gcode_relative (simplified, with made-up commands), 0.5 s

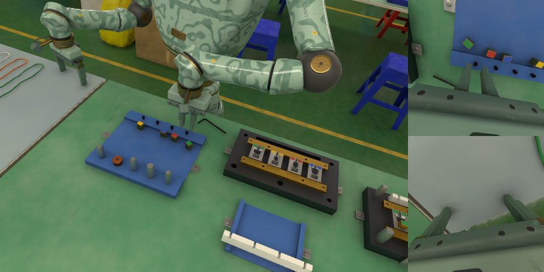R 359 -310 13, 0 0 -100, 0 -100 0, 110. L 311 182 58, 0 0 -100, 27 -96 0, 20. Base. Camera 794 529 644, -59 -35 -73, -60 80 11

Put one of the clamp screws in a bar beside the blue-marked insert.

T2 G91 G1 X-1.0 Y0.3 Z-22.3
